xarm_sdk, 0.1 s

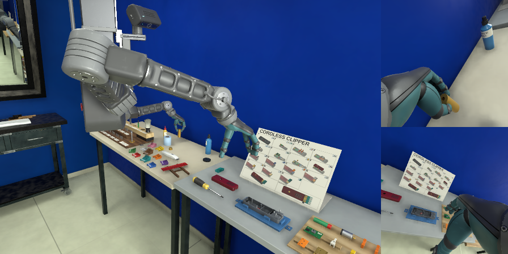R 392 -509 1217, 0 0 -100, 100 0 0, 96, tips 15 -12 123, 21 106 124, 4 106 125, -13 107 122. L 565 519 960, 0 0 -100, -99 16 0, 17, tips 15 -30 124, 24 -61 125, 7 -63 125, -10 -43 56. Base. Camera -50 -1126 1534, 38 88 -30, 92 -39 3
right.set_servo_cartesian([392.2, -509.1, 1217.4, 180.0, -0.1, 90.0])
right.set_gripper_position(850)
right.move_thumb(14.9, -12.0, 123.1)
right.move_index(21.1, 105.7, 124.2)
right.move_middle(3.9, 106.3, 125.3)
right.move_ring(-12.5, 106.7, 121.6)
left.set_servo_cartesian([564.9, 519.4, 960.0, 179.7, 0.0, -99.2])
left.set_gripper_position(147)
left.move_thumb(15.3, -30.2, 123.6)
left.move_index(23.8, -61.1, 125.2)
left.move_middle(6.8, -62.5, 125.1)
left.move_ring(-10.0, -42.6, 55.9)
base.move(0.0, 0.0, 0.0)

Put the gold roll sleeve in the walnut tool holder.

right.set_servo_cartesian([391.9, -509.0, 1217.3, 180.0, 0.0, 90.0])
left.set_servo_cartesian([525.7, 527.6, 991.3, 179.6, -0.2, -99.2])
left.set_gripper_position(15)
left.move_thumb(16.1, -42.2, 120.3)
left.move_index(22.6, -54.4, 123.1)
left.move_middle(6.4, -55.6, 122.1)
left.move_ring(-10.0, -42.3, 56.4)
base.move(0.1, -0.1, 0.0)
